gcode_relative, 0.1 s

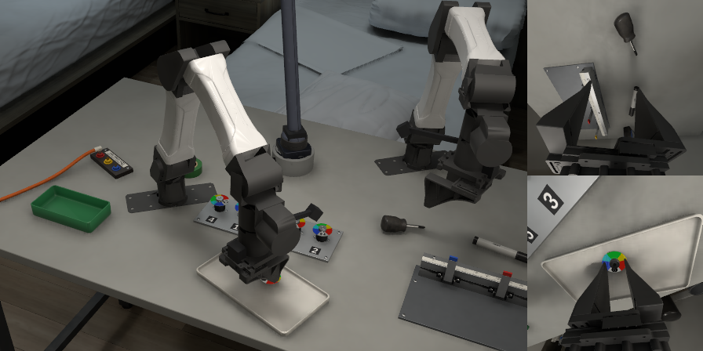R 361 -161 18, 0 0 -100, 90 43 -1, 30. L 351 172 139, 1 -1 -100, -54 84 -2, 75. Camera 1203 -438 861, -78 24 -57, 27 96 3

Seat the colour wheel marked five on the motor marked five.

T1 G91 G1 X0.0 Y0.0 Z0.0 A0.0 B0.0 C0.0 S25.3
